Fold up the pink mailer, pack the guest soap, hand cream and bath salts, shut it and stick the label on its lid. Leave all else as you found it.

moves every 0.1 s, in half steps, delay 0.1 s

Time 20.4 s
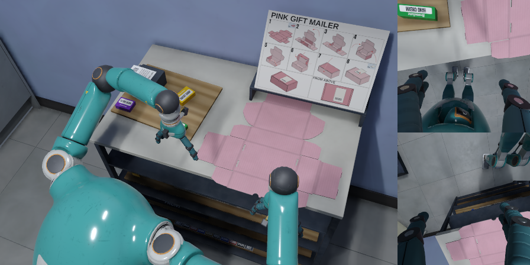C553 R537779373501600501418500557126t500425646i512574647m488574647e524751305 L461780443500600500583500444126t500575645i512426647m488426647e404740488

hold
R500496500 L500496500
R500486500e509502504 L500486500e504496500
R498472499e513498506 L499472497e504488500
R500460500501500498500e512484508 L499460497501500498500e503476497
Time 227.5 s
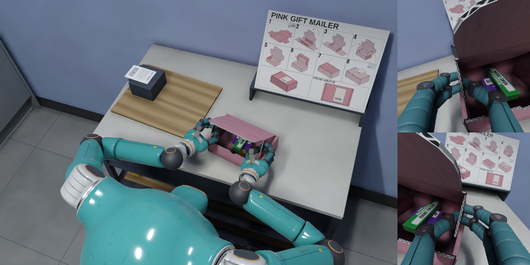C553 R536790445540528587591477466000t500487645i512505644m488499646e570784346 L493791471560529575571523434000t500504643i512486647m488491644e387783447

Rt500499500i500501500m500501500
Rt500498500i500502500m500502500
Rt500497500i500502500m500503500
Rt500496500i500502499m500503499
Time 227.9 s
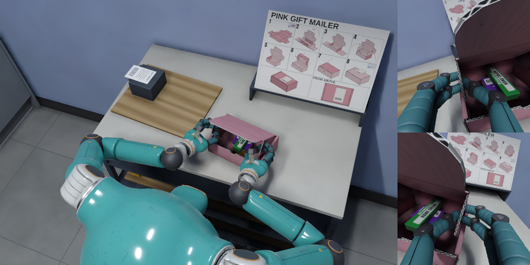C553 R535790445539529587591477466004t500485645i512510645m488503647e569784347 L494791470560529575571523434000t500504644i512487647m488492644e387783447

Rt500488500i500512500m500518499
Rt500487501i500519501m500527499
Rt500492500i500519501m500527498 Lt500484491i500528486m500506498
Rt500497500i500509501m500512500 L501500497501502502500
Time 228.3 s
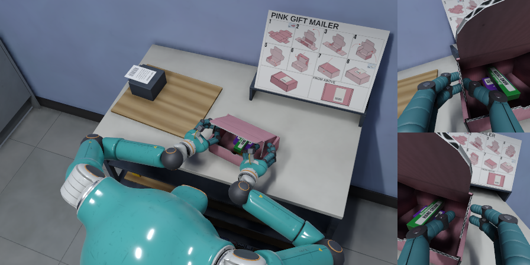C553 R535790445539529588591477467036t500473645i512526646m488526645e569784347 L494791470560529574571523433000t500505644i512488647m488492644e388783447

Ri500501501m500501501
Ri500497501
R501498497496500502500m500497501
R498480481476494509500
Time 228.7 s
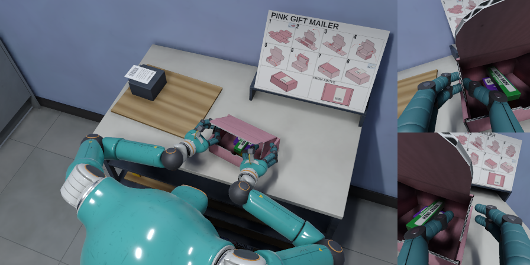C553 R535790445539530587592477467037t500473645i512527647m488527646e570783347 L494791470561529574571523433000t500505644i512488647m488492645e388783447

R495462462453488518500
R508460447445486520500
R525466441445484520500
R533470444449486527500
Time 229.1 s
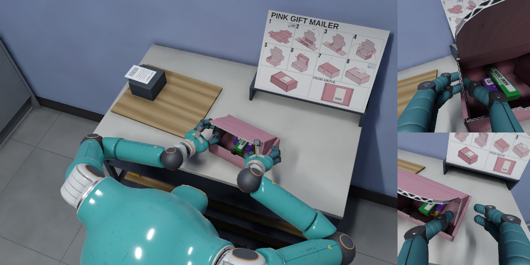C553 R536783435524564573597481485037t500473645i512527647m488527647e578770347 L494791470561529574571523433000t500505644i512488647m488492645e388782447

R531474454452492534500
R522480472462502545500
R513486485470512552500
R509490491473516555500
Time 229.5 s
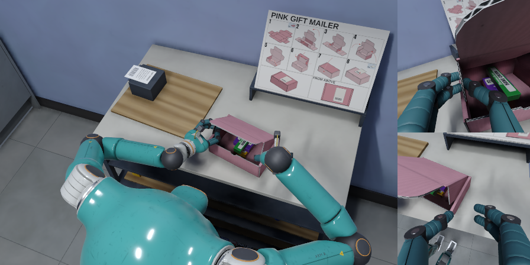C553 R540779427498586551599510488037t500473645i512527647m488527647e582764344 L494791470561529574571523433000t500505644i512488647m488492645e387783447

R508490494473516555500
R508492494473516555500
R506492495473516555500
R501490502475518554500
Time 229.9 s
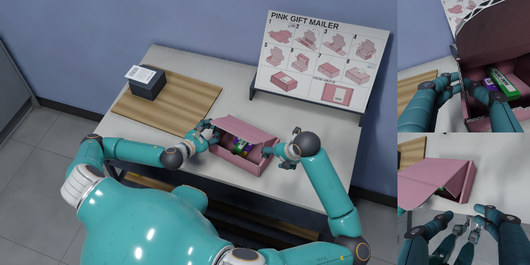C553 R541777425466587536584545471037t500473645i512527647m488527647e581766344 L494791470561529574571523433000t500505644i512488647m488492645e388783447

R496488511475518554500
R491486518475516554500
R488486521475516554500
R486486522475516554500
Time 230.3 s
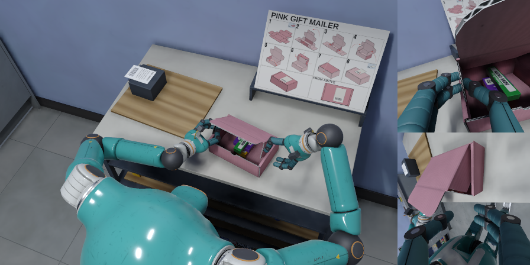C553 R539774428436572526555567451037t500473645i512527647m488527647e578769348 L494791470561529574571523433000t500505644i512488647m488492645e388783447

R486486522475516554500
R484488521475516554500
R485488520476516552500
R491492513485510534500
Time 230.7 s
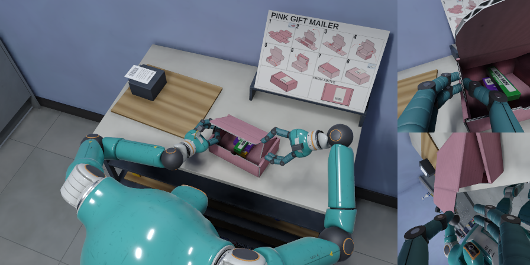C553 R535770433414545524519571433037t500473645i512527647m488527647e573775352 L494791470561529574571523433000t500505644i512488647m488492645e388783447

R498498505495504513500
R500500500
hold
hold
hold
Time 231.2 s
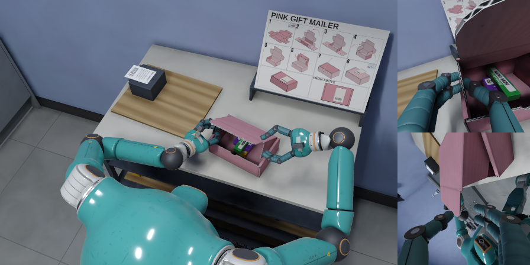C553 R535770433412540524514571431037t500473645i512527647m488527647e572776352 L494791470561529574571523433000t500505644i512488647m488492645e388783447

Li500528485m500504498
R500502500
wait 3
R492502497498502501500t500504500i500495500m500495500
R480504496498504501500
R472502507498504501500t500504500i500494500m500495500
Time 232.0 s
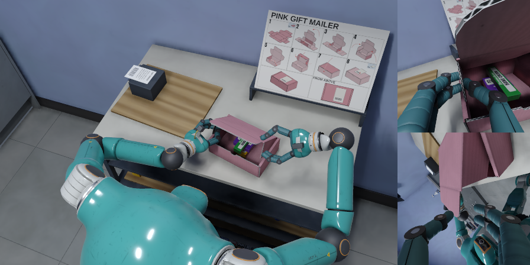C553 R534770433412540525513570430033t500475645i512524647m488524647e572777351 L494791470561529574571523433000t500505644i512488647m488492645e387783447

R465500519t500504500i500494500m500495500
R463500524t500504500i500494500m500495500
R467500523t500504500i500494500m500495500
R478500515t500504500i500494500m500495500
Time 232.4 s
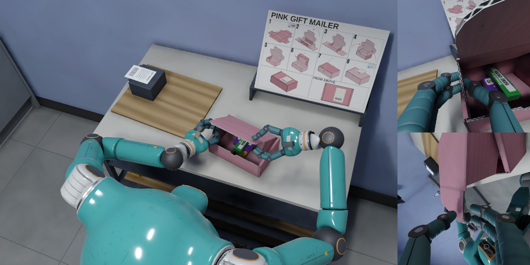C553 R526770437412540525512570430021t500479645i512518647m488519647e569778355 L494791470561529574571523433000t500505644i512488647m488492644e388783447

Rt500504500i500494500m500495500
Rt500504500i500494500m500495500
Rt500504501i500494500m500495500
Rt500504501i500494500m500495500
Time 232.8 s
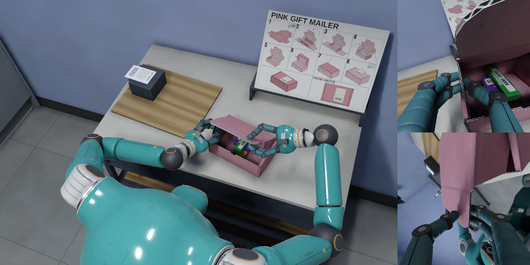C553 R524770438412540526512570430010t500484645i512511647m488513647e569778356 L494791470561529574571523433000t500505644i512488647m488492644e388783447

Rt500505500i500494500m500495500
Rt500499500m500495500
Ri500499499m500495500
Rt500511496i500492496m500494497
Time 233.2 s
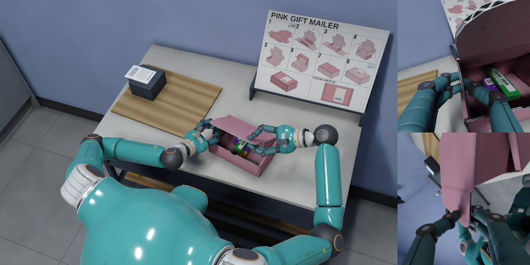C553 R525770438412540526512570430004t500485646i512507647m488506647e569778355 L494791470561529574571523433000t500505644i512488647m488492644e387783447

Rt500521491i500486493m500489494
Rt500526486i500481490m500485491 Lt500487493i500522489m500503499
Ri500480490 Lt500495498i500508497m500501500
Rt500523487m500484491 Lt500501500i500499500m500499500
Rt500522488i500479489 Lt500502500i500498500m500498500
Lt500503500i500497500m500496500
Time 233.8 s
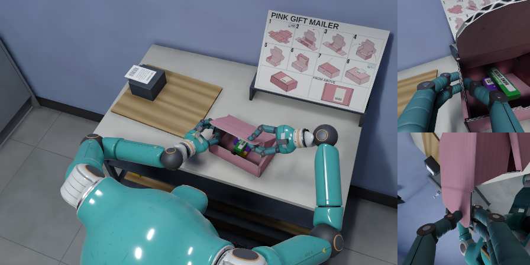C553 R524770438412540526511570430000t500490645i512506647m488505646e569778355 L494791470561529574571523433001t500507645i512486647m488491645e387782447

Lt500503500i500496500m500495500
Lt500516500i500489500m500486501
Lt500524501i500482500m500479502
Li500486500
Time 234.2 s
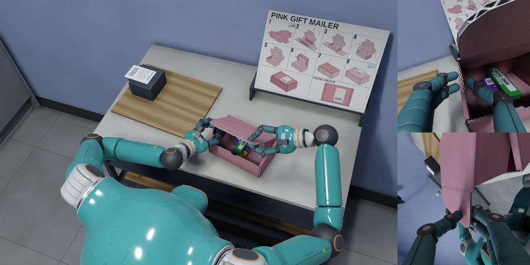C553 R524770438412540526511570430000t500490645i512506647m488505646e569778355 L494791470561529574570524433027t500522645i512476647m488478646e387782447

Lm500490500
Lm500496500
hold
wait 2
L497498499498500501500
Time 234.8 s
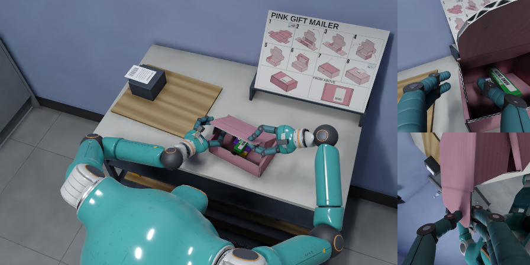C553 R524770438412540526511570430000t500490645i512506647m488505646e569778355 L494791470561529574570524433048t500533646i512468647m488468646e387782447

L487484491485506514500
R500502500503500496500 L473468486471510527500
R498504496518500487500 L461464488465514533500e481410543
R497510493533500475500 L453470494464516535500e469400537
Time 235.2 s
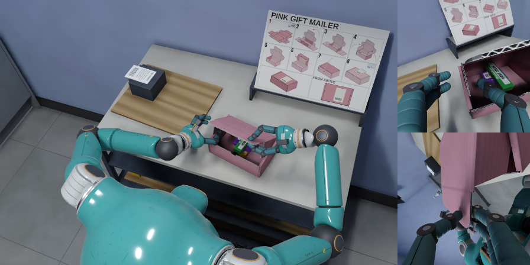C553 R524771438414542528514574434000t500490645i512506647m488505645e569779354 L489786467559551563562522425048t500533646i512468647m488468646e385770453

R493512490539500470500 L443472505465516537500e458398524
R494514492541498469500 L439474512468518535500e452404512
R494516492541498469500i500477488m500486493 L454476511480530527500
R495518494540498468500 L473478509493542517500
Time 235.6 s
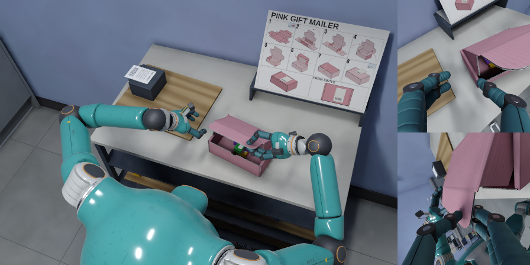C553 R523774436425550543532585458000t500490645i512508648m488504645e570783347 L477781468551576541543518412048t500533646i512468647m488468646e375750456

R495516494540498468500t500521489i500475486 L484476508501548511500
R493518495540498468500 L490478507503550507500
R496520495538500468500i500473484m500488494 L498478505503550507500
R496522497540500468500e486530462 L505478502505550506500
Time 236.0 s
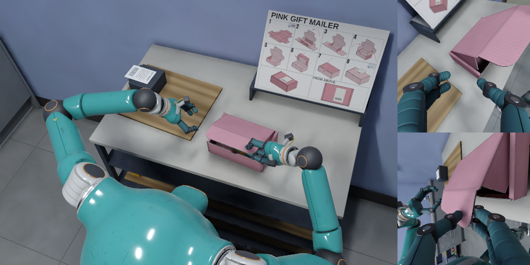C553 R523778435437552558553583483000t500490644i512509649m488503645e570787339 L475776469557579522507521403048t500533646i512468647m488468646e368742454

R497524499540500468500 L525480492505552506500
R497524499540502468500 L543482484505552506500
R500526500539502466500 L554482478505550506500
R501524502539504466500 L559482476505550506500
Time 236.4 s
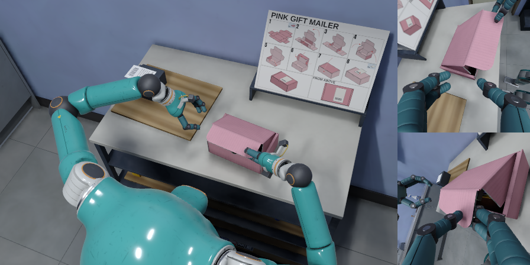C553 R523783436450546573572569506000t500490644i512509649m488504645e566794330 L483771466558581502469525408048t500533646i512468647m488468646e377743458

R501522502539504466500 L571490468505546506500
R502522504539504466500 L583500460505538506500
R503522505539506466500 L592514451502522504500
R504522505535506467500 L593528449
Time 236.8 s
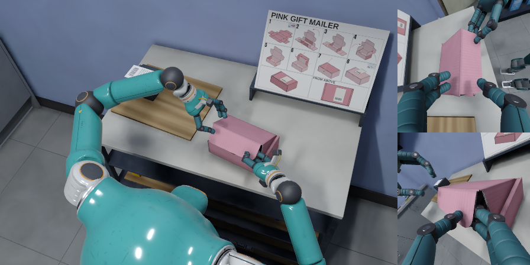C553 R523788437463533587587546520000t500490644i512509648m488505646e559801320 L501771457553584489444525421048t500533646i512468647m488468646e398745464

R502514504521504479500 L566536466
L532538489502498499500
L510526502
hold
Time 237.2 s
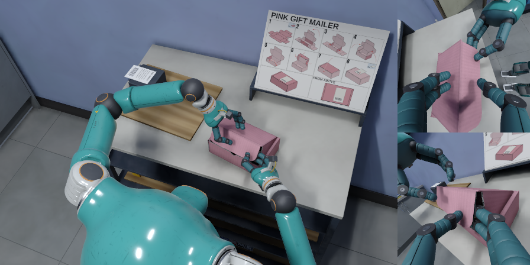C553 R524789437467527590590536522000t500490644i512508648m488505646e557803317 L510778453553584489444525421048t500533646i512468647m488468646e407750463

Rt500520490i500473484
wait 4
R501500502
hold
hold
hold
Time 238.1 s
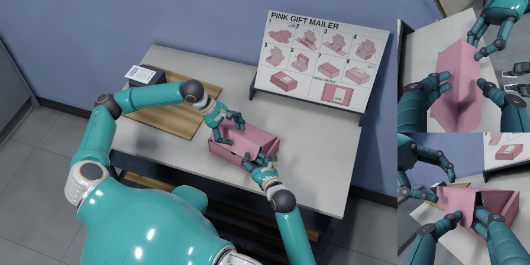C553 R524789438467528590590537522000t500490644i512508648m488505646e557803317 L510778453554584489444525421048t500533646i512468647m488468646e407750463

R498494496486500509500t500510496i500485493m500493497 L501500502496500502500
R497486495472498520500t500501500i500499500m500499500 L504500505494500505500
R497484495467498523500t500498500i500501500m500501500
R497486495467498523500t500497500i500502500m500503500 L501502502498498501500
